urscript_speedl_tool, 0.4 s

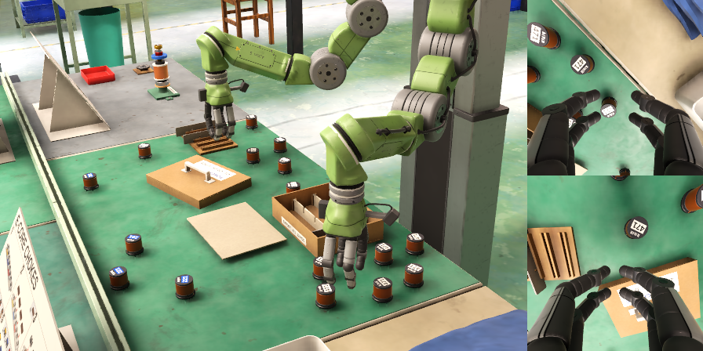R -151 688 1741, 0 100 -2, 43 -1 -90, 12, tips 18 -14 147, 18 14 146, -18 14 146, -18 -14 146. L 118 682 1026, 0 100 0, -37 0 -93, 43, tips 18 30 147, 18 -29 146, -18 -29 146, -18 29 146. Base. Camera 779, -2 43 90, 100 5 0

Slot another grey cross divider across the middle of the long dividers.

speedl(in_tool([0.072, -0.267, 0.000, 0.00, 0.00, 0.00]), a=5) # right
rq_move(231) # right
set_thumb([0.000, 0.000, 0.000]) # right
set_index([0.000, 0.000, 0.000]) # right
set_middle([0.000, 0.000, 0.000]) # right
set_ring([0.000, 0.000, 0.000]) # right
speedl(in_tool([0.000, 0.000, 0.000, 0.00, 0.00, 0.00]), a=5) # left
rq_move(167) # left
set_thumb([0.000, 0.000, 0.000]) # left
set_index([0.000, 0.000, 0.000]) # left
set_middle([0.000, 0.000, 0.000]) # left
set_ring([0.000, 0.000, 0.000]) # left
set_base([0.000, 0.000, 0.000])
